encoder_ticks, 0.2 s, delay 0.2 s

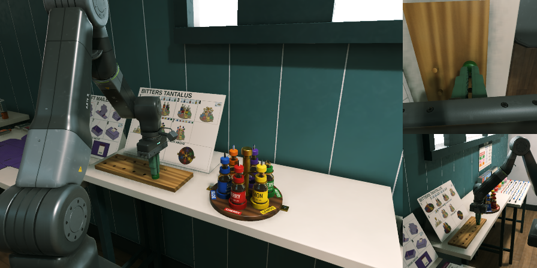R joints -24 40 94 0 45 110, 510 131 44, 0 0 -100, -100 -7 0, 5. Torso joints 476. Base. Camera -147 -441 494, 81 47 -35, 49 -87 -2
1772,2508,3118,2046,2564,3305,5,476,0,0,2048

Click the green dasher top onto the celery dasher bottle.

1780,2481,3111,2046,2599,3298,0,476,0,0,2048
